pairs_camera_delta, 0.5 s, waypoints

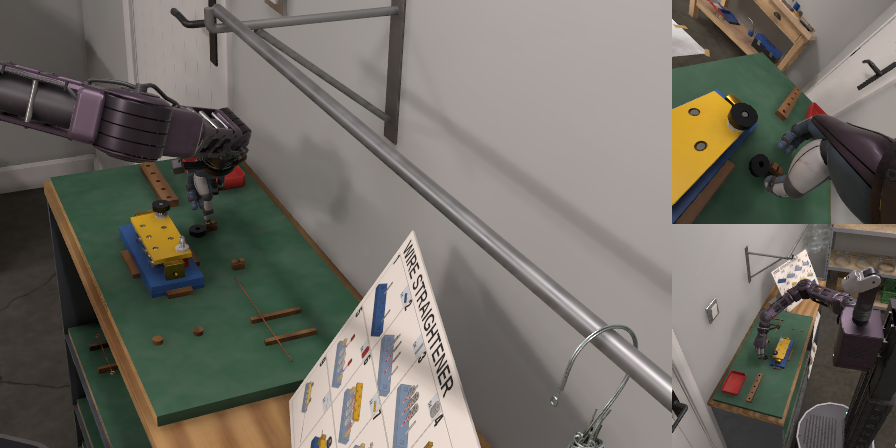R -227 -25 1661, -3 88 47, -41 -44 80, 36, tips 13 15 104, 20 64 106, 5 64 105, -9 34 56, -18 33 50. Base. Camera 841, 3 -88 -47

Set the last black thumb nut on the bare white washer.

position x=-9 y=+15 z=+5 grip=+1 thumb thumb_x=+0 thumb_y=+0 thumb_z=+0 index index_x=+0 index_y=+0 index_z=+0 middle middle_x=+0 middle_y=+0 middle_z=+0 ring ring_x=+0 ring_y=+0 ring_z=+0 little little_x=+0 little_y=+0 little_z=+0 | base forward=+0 left=+0 turn_left=+0.0
